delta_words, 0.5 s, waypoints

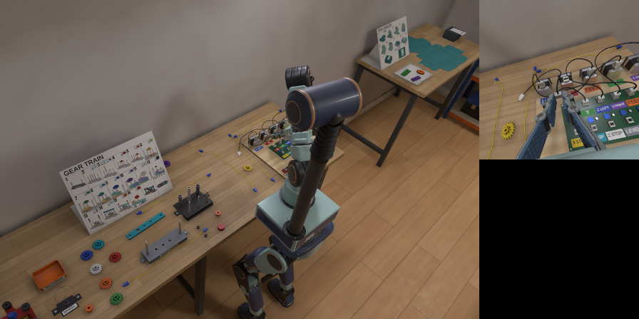R 310 1266 1459, -49 71 51, 73 1 68, 16. Base. Camera 1384, 7 71 70, 100 -9 0

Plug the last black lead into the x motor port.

R right 14 down 26 away 6 tipaway 0 close 16 B500500500
